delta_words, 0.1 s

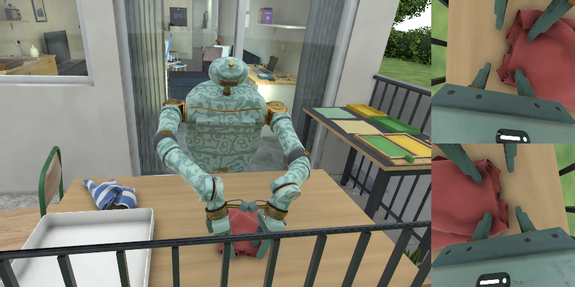R 73 652 609, 34 92 -19, 1 -21 -98, 52. L 160 652 610, -32 92 -22, -9 21 97, 52. Base. Camera 1461, 2 43 90, 100 -4 0

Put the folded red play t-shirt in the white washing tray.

R down 4 away 6 tipaway 1 open 1 L down 3 away 8 tipaway 2 open 1
